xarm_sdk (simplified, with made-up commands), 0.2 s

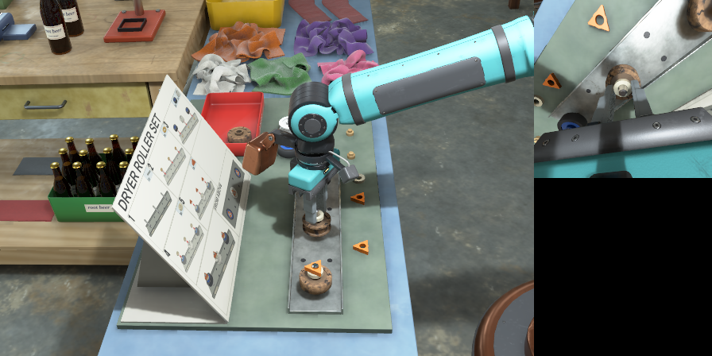R 647 99 77, 0 0 -100, 34 94 0, 26. Camera 453 1031 882, 23 -76 -60, -97 -24 -7
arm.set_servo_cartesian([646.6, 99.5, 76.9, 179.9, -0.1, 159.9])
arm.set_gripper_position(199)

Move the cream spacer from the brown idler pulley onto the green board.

arm.set_servo_cartesian([646.7, 100.1, 85.6, 179.8, 0.0, 159.9])
arm.set_gripper_position(0)
